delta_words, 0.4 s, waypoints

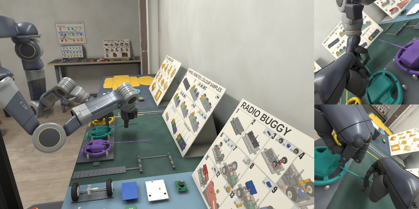R -149 433 903, -2 100 9, -12 -9 99, 0, tips 17 38 106, 19 51 108, 7 45 63, -10 43 56, -22 42 51. L -233 406 885, 29 96 5, -96 28 7, 0, tips 21 -44 80, 17 -47 124, 6 -43 75, -10 -40 66, -22 -39 60. Base. Camera 473, -1 34 94, 100 2 0

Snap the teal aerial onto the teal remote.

R down 2 near 2 cw 1 open 1t501509495i502491494m500499501r500500500l500500500 L left 1 up 13 away 6t500501500i500499501m500500500r500500500l500500500 B500500500
